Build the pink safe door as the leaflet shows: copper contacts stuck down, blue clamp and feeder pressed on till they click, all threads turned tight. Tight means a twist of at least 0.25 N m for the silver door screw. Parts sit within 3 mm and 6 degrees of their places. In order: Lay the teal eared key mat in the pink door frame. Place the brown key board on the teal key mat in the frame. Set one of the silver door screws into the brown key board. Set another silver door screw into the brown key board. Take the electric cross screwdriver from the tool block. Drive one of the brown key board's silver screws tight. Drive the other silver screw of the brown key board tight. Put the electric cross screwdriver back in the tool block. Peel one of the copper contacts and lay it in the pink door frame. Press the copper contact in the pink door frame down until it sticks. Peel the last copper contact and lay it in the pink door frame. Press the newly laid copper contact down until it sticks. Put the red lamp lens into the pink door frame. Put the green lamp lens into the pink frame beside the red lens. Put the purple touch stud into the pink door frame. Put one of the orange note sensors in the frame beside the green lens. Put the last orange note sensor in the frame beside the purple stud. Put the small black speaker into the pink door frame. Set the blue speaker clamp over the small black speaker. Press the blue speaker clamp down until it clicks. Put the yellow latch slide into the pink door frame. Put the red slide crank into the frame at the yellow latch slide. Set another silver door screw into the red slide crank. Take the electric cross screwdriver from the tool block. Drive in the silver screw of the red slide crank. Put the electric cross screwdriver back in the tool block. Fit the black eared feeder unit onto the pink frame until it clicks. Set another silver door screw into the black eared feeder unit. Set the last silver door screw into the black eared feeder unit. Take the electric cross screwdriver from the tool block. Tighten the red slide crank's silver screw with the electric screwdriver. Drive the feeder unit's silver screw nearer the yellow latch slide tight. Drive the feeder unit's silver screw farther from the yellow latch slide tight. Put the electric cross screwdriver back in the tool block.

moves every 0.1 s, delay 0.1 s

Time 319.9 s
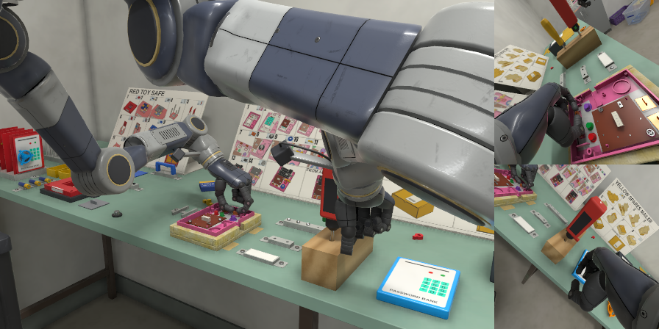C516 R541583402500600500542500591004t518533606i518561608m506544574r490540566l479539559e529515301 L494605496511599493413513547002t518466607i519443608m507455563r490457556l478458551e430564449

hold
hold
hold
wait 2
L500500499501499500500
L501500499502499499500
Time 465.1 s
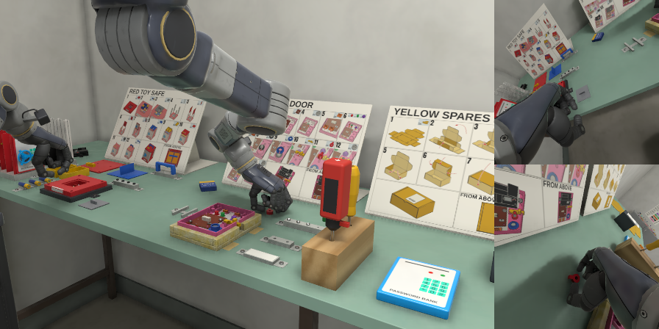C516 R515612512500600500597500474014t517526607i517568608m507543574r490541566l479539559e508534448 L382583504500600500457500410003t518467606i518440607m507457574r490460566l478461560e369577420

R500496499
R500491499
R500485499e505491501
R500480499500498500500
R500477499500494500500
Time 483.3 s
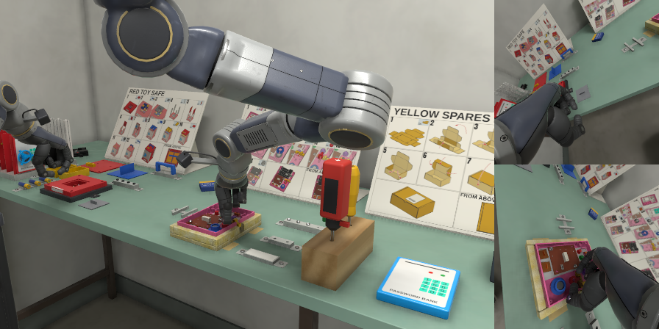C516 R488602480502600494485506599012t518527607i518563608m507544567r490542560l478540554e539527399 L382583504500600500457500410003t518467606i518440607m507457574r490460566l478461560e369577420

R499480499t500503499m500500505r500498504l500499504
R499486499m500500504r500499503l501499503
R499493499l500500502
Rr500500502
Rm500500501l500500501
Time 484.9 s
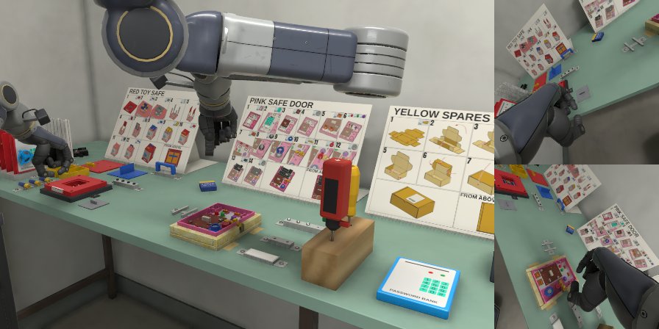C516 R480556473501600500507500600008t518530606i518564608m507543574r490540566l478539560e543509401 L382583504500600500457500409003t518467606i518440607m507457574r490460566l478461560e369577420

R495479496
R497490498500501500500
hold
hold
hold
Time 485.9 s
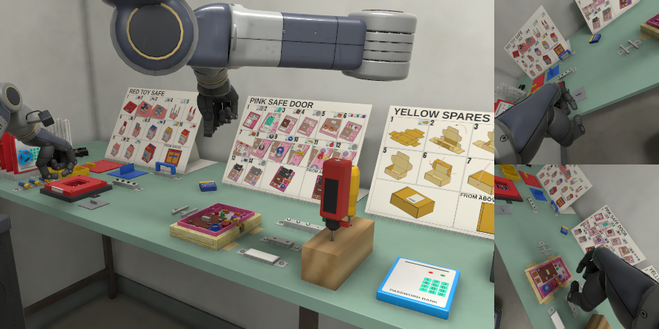C516 R489552466501600500508500600008t518530606i518564608m507543574r490540566l478539560e551506396 L392584497500600500457500410003t518467606i518440607m507457574r490460566l478461560e377577414

B480446500
B479443500
B479444500
B480447500
B483453500
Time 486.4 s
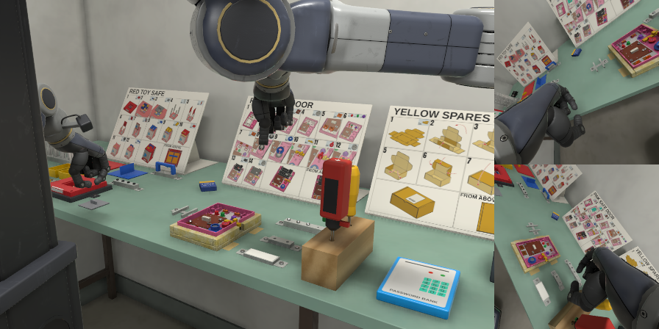C516 R516552447500600500508500600008t518530606i518564608m507543574r490540566l478539560e577506378 L419583478500600500457500409003t518467606i518440607m507457574r490460566l478461560e403577395

B486462500
B490474500
B495487500
hold
hold
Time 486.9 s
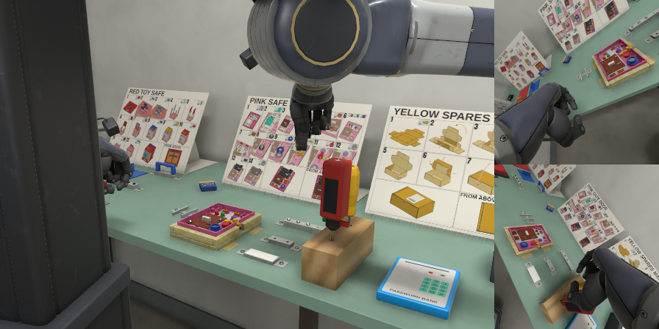C516 R525552441500600500508499600008t518530606i518564608m507543574r490540566l478539560e588506372 L428583472500600500457500409003t518467606i518440607m507457574r490460566l478461560e414577388

hold
hold
hold
hold
hold
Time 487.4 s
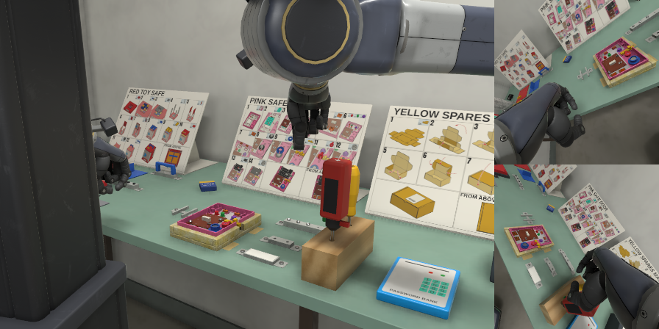C516 R524552441500600500508500600008t518530606i518564608m507543574r490540566l478539560e588506371 L427583472500600500457500410003t518467606i518440607m507457574r490460566l478461560e414577388

hold
R499505508500505500500
R501511517501510500500t500503499i500497499m500500499r500501500l501500499
R502515526501513499500t500502500i500498500m499500500l501500500
R503518531501516499500t500502499i500498499
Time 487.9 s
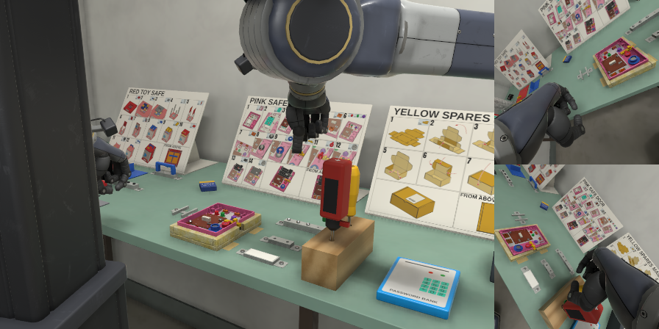C516 R525558450501600501524499597006t518532606i518562607m506543574r490540566l479539559e586509379 L427583472500600500457500409003t518467606i518440607m507457574r490460566l478461560e414577388

R502520533501518499500t500501501i500500501m500500501e487510538
R502520534501518499500t500501500i500498500m501500500e484510537
R503520534502518499500t500503499i501496499m500500497r500500498l500500498e482512534
R503520533502518499500t500499500i499500500m500500501r500500501l499500500e480513532
R503520533501518499500i500502501m500500501r500500501l500500501e479514530
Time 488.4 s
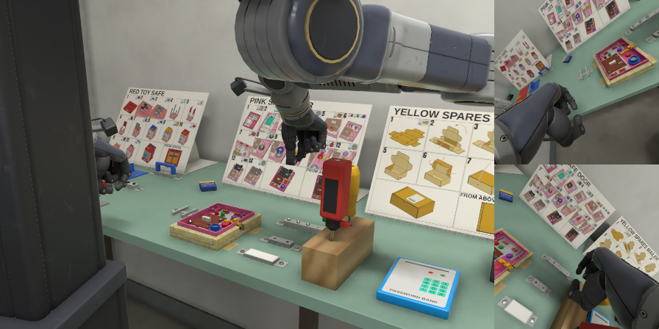C516 R527568467503600502552497585002t518534606i518559607m506543572r490540565l479539558e577516398 L427583472500600500457500409003t518467606i518440607m507457574r490460566l478461560e414577388

R503520533501518500500t500498501l500500501e476514529
R503521532502518500500i500501500e475513527
R503521530502518499500e474511526
R502525524501518499500e473513523
R501529517501518499500e474516518
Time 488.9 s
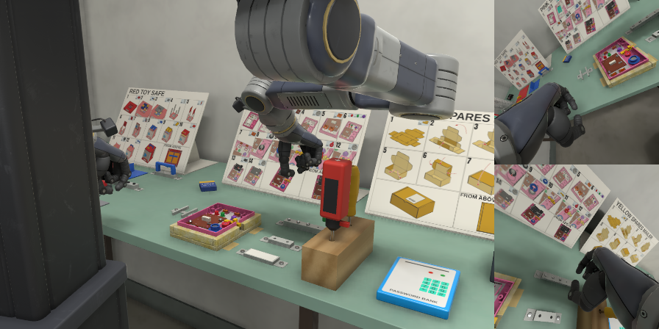C516 R529580484504600502578495562005t518532606i518562608m507543574r490540566l479539560e564523413 L427583472500600500457500409003t518467606i518440607m507457574r490460566l478461560e414577388

R500534508501518499500e475518514
R500535502502517499500e477519510
R500527499501512499500
R500516498501507499500
R500506499
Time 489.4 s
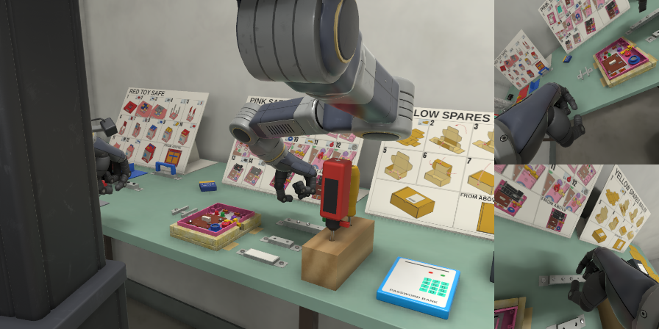C516 R529596487507600503592493540005t518532606i518562608m507543574r490540566l479539560e554531417 L427583472500600500457500409003t518467606i518440607m507457574r490460566l478461560e414577388

R500502499500501500500
hold
hold
hold
R497506506
R494514514
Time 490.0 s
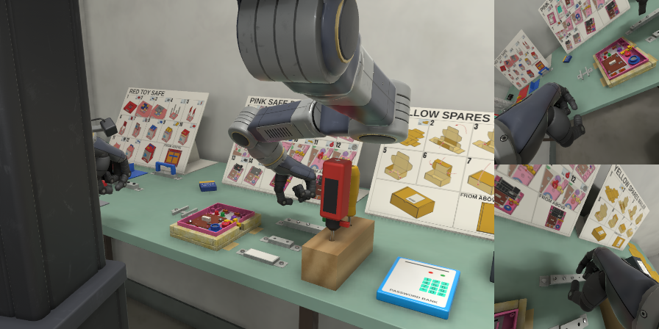C516 R529597487506600503592493539005t518532606i518562608m507543574r490540566l479539560e552532418 L427583472500600500457500409003t518467606i518440607m507457574r490460566l478461560e414577388

R493518515
R495519511
R497516505
R499512501
R500507500
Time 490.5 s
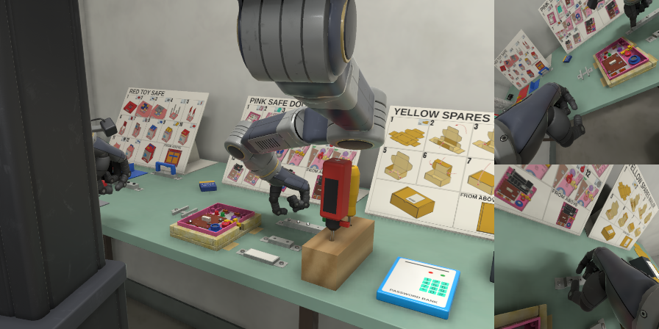C516 R527607493506600502592493539005t518532606i518562608m507543574r490540566l479539560e544535421 L427583472500600500457500409003t518467606i518440607m507457574r490460566l478461560e414577388

R500504499
hold
R500500499
hold
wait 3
R501499498
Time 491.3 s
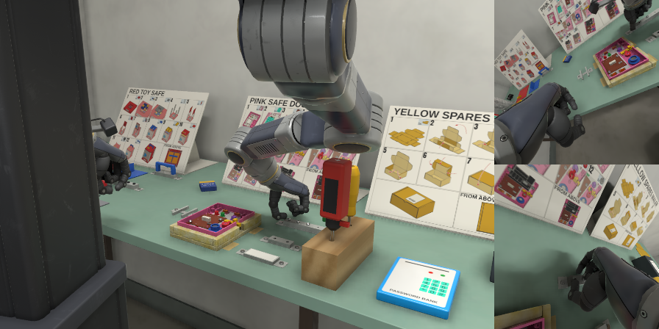C516 R527608493506600503592493539005t518532606i518562608m507543574r490540566l479539560e544536421 L427583472500600500457500409003t518467606i518440607m507457574r490460566l478461560e414577388

hold
hold
hold
hold
R500501499e498497503
R500502499
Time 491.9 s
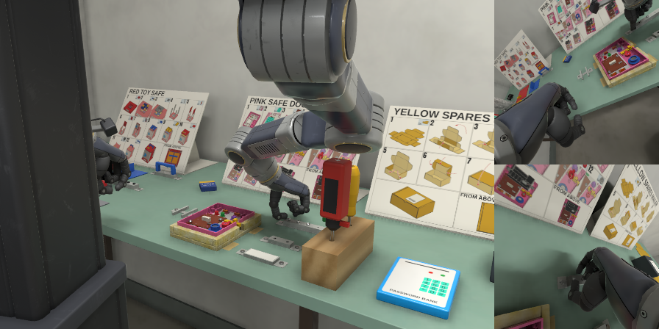C516 R527609493506600503592493539005t518532606i518562608m507543574r490540566l479539560e544535421 L427583472500600500457500409003t518467606i518440607m507457574r490460566l478461560e414577388

R500502500
R499503499
R499502499
R500501499
R500501499
R500501499
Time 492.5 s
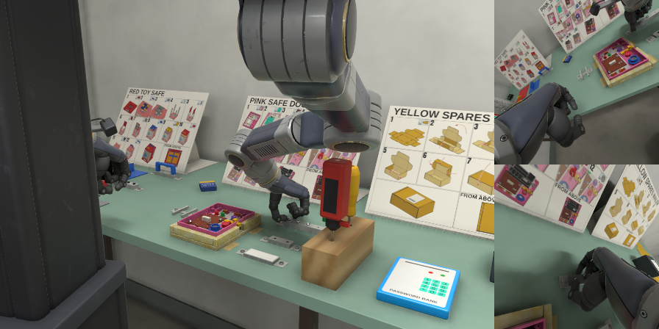C516 R527610493506600503592493539005t518533606i518562608m507543574r490540566l479539560e543536421 L427583472500600500457500409003t518467606i518440607m507457574r490460566l478461560e414577388

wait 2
Rt500504501i501495500
hold
Ri500495500
Rt500497500i500495500
Rt500497500i500495500
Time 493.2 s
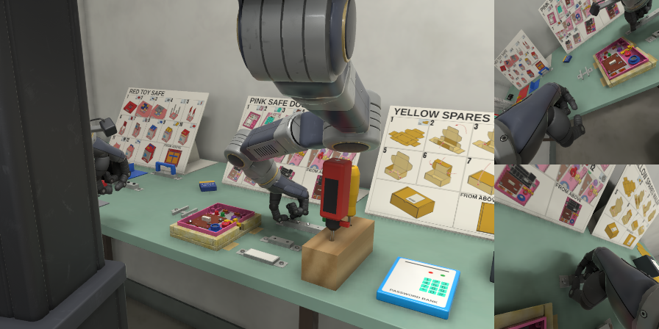C516 R527610493506600503592493539000t517535606i519555608m507543574r490540566l479539560e543536421 L427583472500600500457500409003t518467606i518440607m507457574r490460566l478461560e414577388

Ri500499500
Rt500501500i500500499m500500499r500500499l500500499
Rt500501500m500500498r500500498l500500498
Rt500501500m500500497r500500497
Ri500499500l501500498
hold
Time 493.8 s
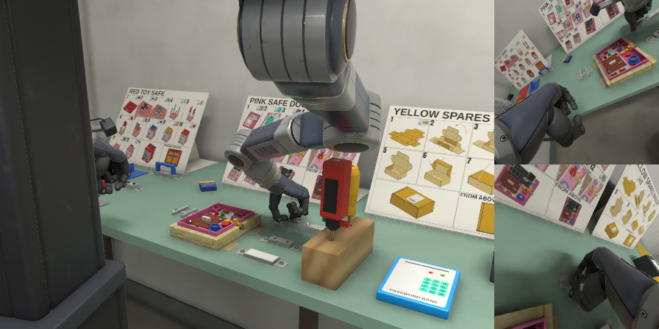C516 R527610493506600503592493539000t517535605i519555607m507543571r490540563l479539557e543536421 L427583472500600500457500409003t518467606i518440607m507457574r490460566l478461560e414577388

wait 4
R500500499
hold
R500499499
R500497499
R500494499
R500490499t500501500i500498499m500500499r500501499
R500485499
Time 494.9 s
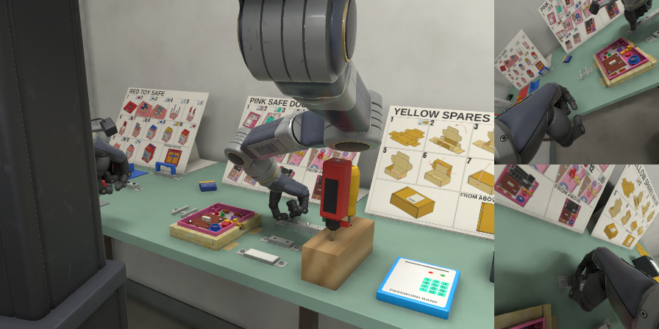C516 R527608493506600503592493539000t517535606i519554608m507543571r490541563l479539557e544535421 L427583472500600500457500409003t518467606i518440607m507457574r490460566l478461560e414577388

R499477499500498500500
R497471498500495499500i500499500
R494475497500490500500t500502499e513488499
R492482496500486500500e514489497
R490487495500485500500
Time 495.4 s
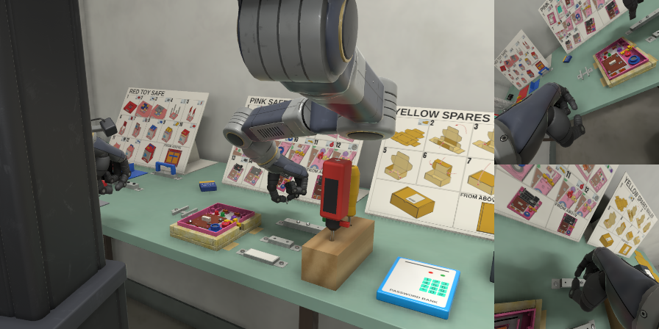C516 R524596492506600503585493552000t517535606i519554608m507543570r490541562l479539557e551530420 L427583472500600500457500409003t518467606i518440607m507457574r490460566l478461560e414577388

R489489495500485500500
R488492495500485500500
R486495495500485500500
R486498494500485500500
R485499494500485501500e507496497
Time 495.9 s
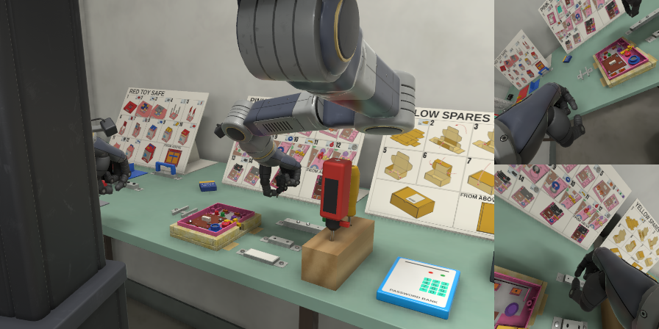C516 R517592490505600505565493576000t517535606i519554608m507543570r490541562l479539557e556528417 L427583472500600500457500410003t518467606i518440607m507457574r490460566l478461560e414576388

R485500493500485501500e506497497
R485500493500485500500e506497497
R485500494500485500500e505497497
R484500494500485500500e505497497
R484500494500485501500e505498497
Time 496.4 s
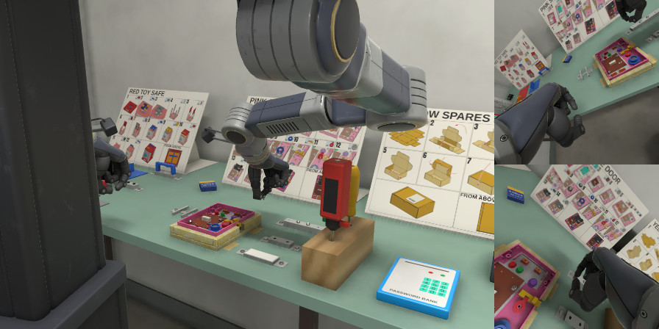C516 R509592487504600506543493590000t517535606i519554608m507543570r490541562l479539557e559526416 L427583472500600500457500409003t518467606i518440607m507457574r490460566l478461560e414576388

R485500494500485501500e505498497
R485500494500485500500e504497498
R485500494501485500500e503496499
R485500493501485500500
R485499494500485500500
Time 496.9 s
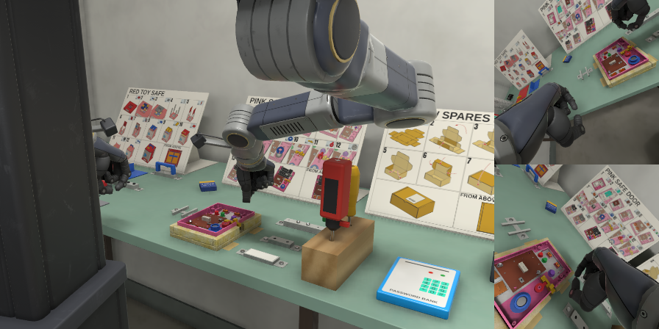C516 R500593484502600507513493599000t517535606i519554608m507543570r490541562l479539557e561524414 L427583472500600500457500409003t518467606i518440607m507457574r490460566l478461560e414577388

R485500494500485500500
R485500494500485501500
R485500493500485501500
R485500494500486500500e500493503
R485503494500486500500e498494504
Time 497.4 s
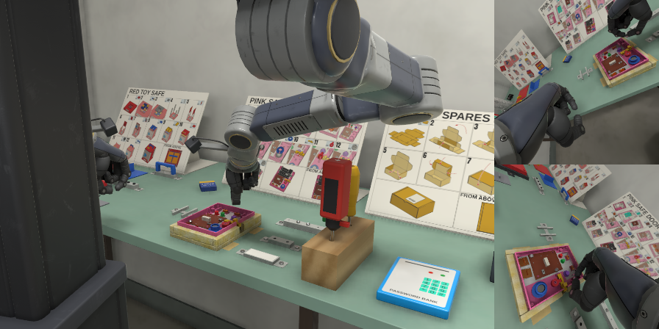C516 R491593481499600507486493599000t517535606i519554608m507543570r490541562l479539557e562522414 L427583472500600500457500410003t518467606i518440607m507457574r490460566l478461560e414577388

R485507494500486500500e498497503
R490512496500491500500e497504501
R496516497500496500500e496508500
R499515498
R500511499
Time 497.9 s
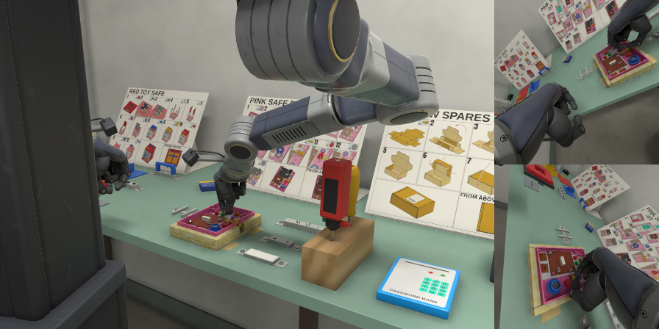C516 R488600480499600507474493596000t517535606i519554608m507543570r490541562l479539557e561524415 L427583472500600500457500409003t518467606i518440607m507457574r490460566l478461560e414576388

R500506499
hold
hold
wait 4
R500503500
R501506501
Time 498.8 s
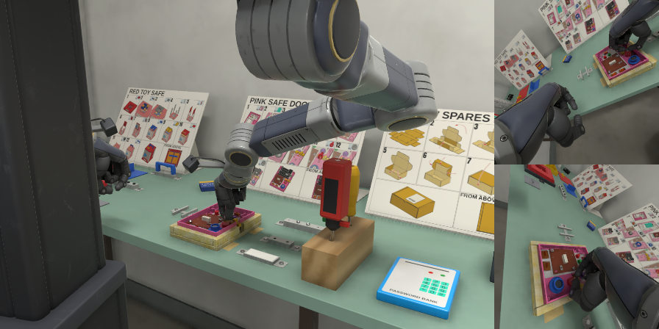C516 R488603480499600507474493596000t517535606i519554608m507543570r490541562l479539557e560526415 L427583472500600500457500409003t518467606i518440607m507457574r490460566l478461560e414576388

hold
hold
hold
R499499499500499501500
hold
R500500499500500501500
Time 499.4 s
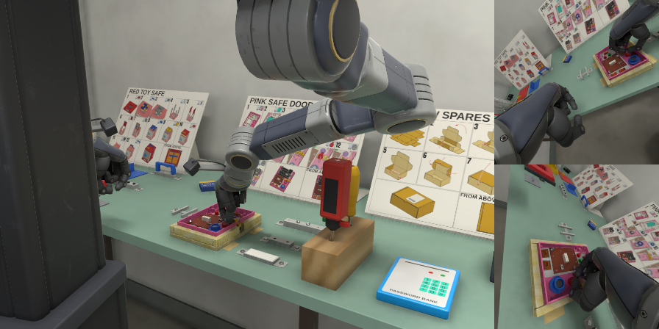C516 R488603480498600507473493596000t517535606i519554608m507543570r490541562l479539557e560526414 L427583472500600500457500409003t518467606i518440607m507457574r490460566l478461560e414576388

hold
hold
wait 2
R499501498
R500502498500500499500
R500503499
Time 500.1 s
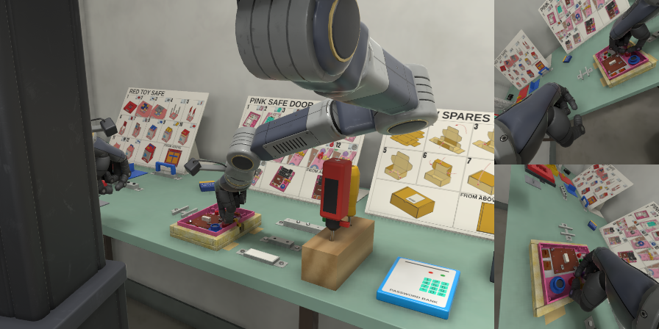C516 R488604480498600507474493596000t517535606i519554608m507543570r490541562l479539557e560527414 L427583472500600500457500409003t518467606i518440607m507457574r490460566l478461560e414576388

hold
hold
R500500499
Rt500502500i500498499
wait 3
R500499499
hold
R500497499
R500496499
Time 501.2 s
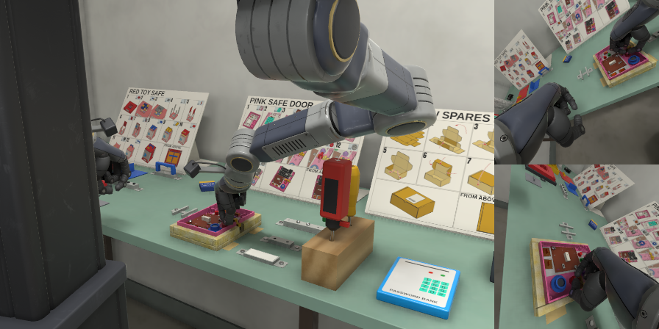C516 R488604480498600506474493596000t517535607i519554608m507543570r490541562l479539557e560527414 L427583472500600500457500409003t518467606i518440607m507457574r490460566l478461560e414576388

hold
hold
R500498499
hold
hold
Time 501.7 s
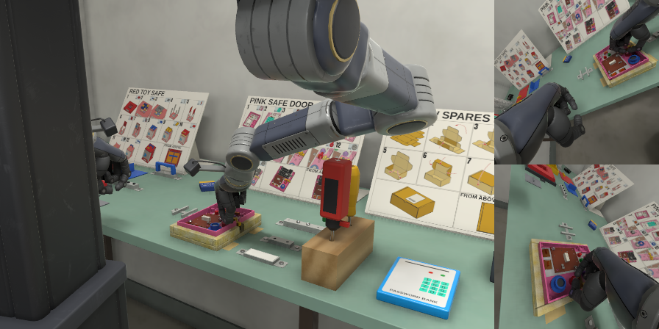C516 R488603480498600506474493596000t517535607i519554608m507543570r490541562l479539557e560526414 L427583472500600500457500409003t518467606i518440607m507457574r490460566l478461560e414576388

Ri500498499l500501500
Ri500499500
Ri500499500
Rt500501500i500499500
hold
R500500498
Rt500501500i500499500
R500501498
R500502499
R500503499t500501499i500499499
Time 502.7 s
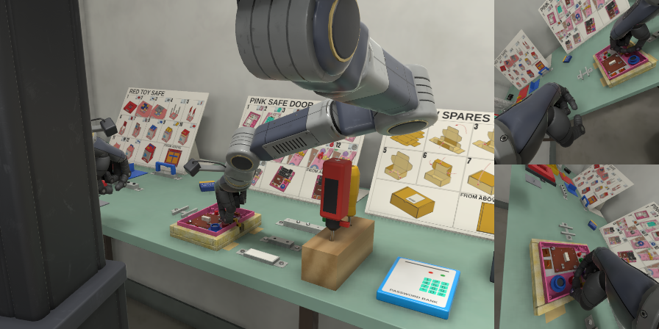C516 R488604480498600506474493596000t518538606i519551608m507543570r490541562l479540557e560527414 L427583472500600500457500409003t518467606i518440607m507457574r490460566l478461560e414576388

hold
Rt500501500
hold
R500499499i500499500
R500498499t500498501i499503501m499500502r500499501l500499501
R500495499t500495501i499508501r500499503l500500502
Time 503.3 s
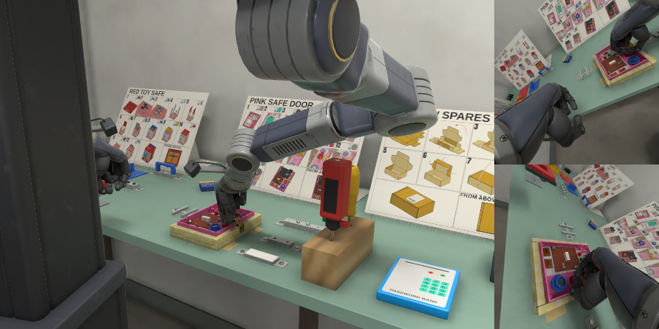C516 R488604480498600506474493596000t517538606i519552607m507543570r490541562l479540557e560527414 L427583472500600500457500409003t518467606i518440607m507457574r490460566l478461560e414576388

R500491499t500494500i499510500m500500502l500500502
R500488499t500496500i499507500m500500502l500500502
R500482500m500500502r500500501
R500479500
R499484499
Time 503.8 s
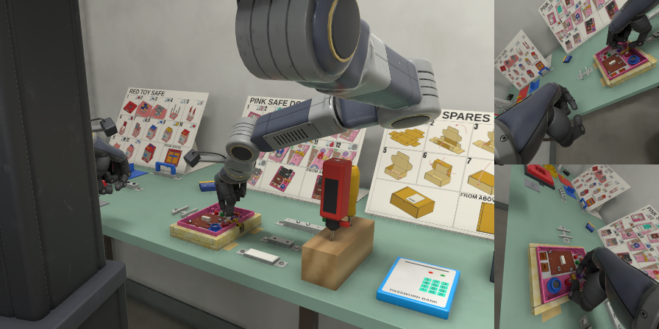C516 R488596480498600507474493596004t517533606i518561608m506543574r490540566l478539559e562523414 L427583472500600500457500409003t518467606i518440607m507457574r490460566l478461560e414576388

R499491499e500492503
R500496499
hold
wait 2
Lt500502503i499497504m500500502
Lt500510511i498486513m499499514r500501506l501500502
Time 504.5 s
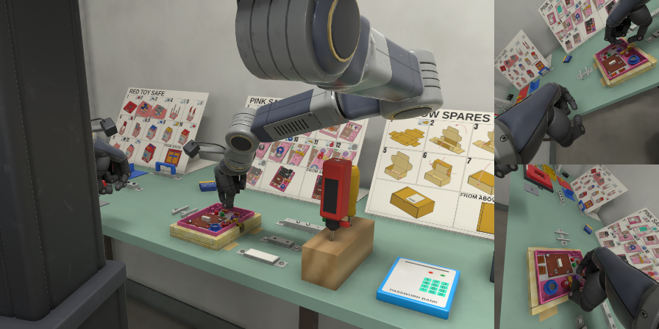C516 R488594480498600506474493596004t517533606i518561608m506543574r490540566l478539559e562521415 L427583472500600500457500409003t518467606i518440608m507457574r490460566l478461560e414576388

Lt500523517i498471517m498483537r499495532l502504516
Lt500536514i502463511m496452546r496465553l499486541
Lt498531507i504471503m498442533r496442545l493451544
Lt497522499i504488499m500462513r498445521l492437524
Li503495499m501480501r501470503l494451500
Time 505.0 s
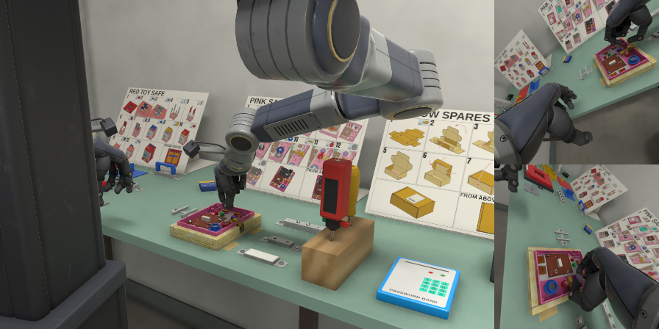C516 R488594480498600506474493596004t517533606i518561608m506543574r490540566l478539559e562521415 L427583472500600500457500410094t516508624i520397625m503402626r486409623l473419610e414576388

Lt499504499m501491500r501487499l499480494
Lr501492499l500494497
Ll501498499
R500499499 L500499499t500498500i500502500m500501499r500500499l500498499
R504491497 L506492497t500490501i500510501m500510499r500510500l500505503
